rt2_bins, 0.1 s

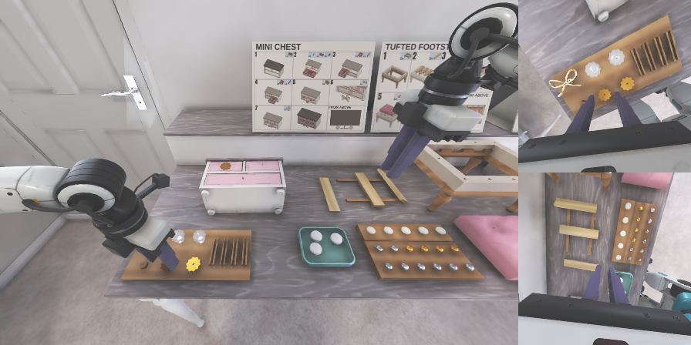R 471 -320 212, 1 0 -100, -100 0 -1, 17. L 323 233 52, 0 0 -100, -31 -95 0, 48. Base. Head 0 42. Camera 154 0 488, 74 0 -67, 0 -100 0

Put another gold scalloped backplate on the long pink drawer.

0 128 128 128 128 128 128 220 128 128 122 128 128 128 159 128 128 128 128 128
